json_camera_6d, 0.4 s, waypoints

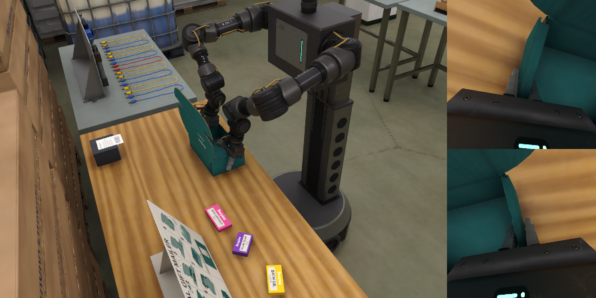R -93 -66 1829, -27 81 53, -44 -59 68, 16. L 17 73 1667, -22 85 48, -48 -52 71, 14. Base. Camera 1117, -7 -78 -62
{"right": {"position": [-0.093, -0.066, 1.829], "rotation": [-0.857, 0.043, -0.514, -0.436, -0.592, 0.678], "gripper": 0.016}, "left": {"position": [0.017, 0.073, 1.667], "rotation": [-0.848, 0.077, -0.524, -0.483, -0.519, 0.705], "gripper": 0.014}, "base": [0.000, 0.000, 0.000]}

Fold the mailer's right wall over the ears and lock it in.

{"right": {"position": [-0.095, -0.060, 1.839], "rotation": [-0.857, 0.045, -0.513, -0.435, -0.598, 0.674], "gripper": 0.015}, "left": {"position": [0.017, 0.077, 1.669], "rotation": [-0.845, 0.065, -0.531, -0.484, -0.517, 0.706], "gripper": 0.011}, "base": [0.000, 0.000, 0.000]}
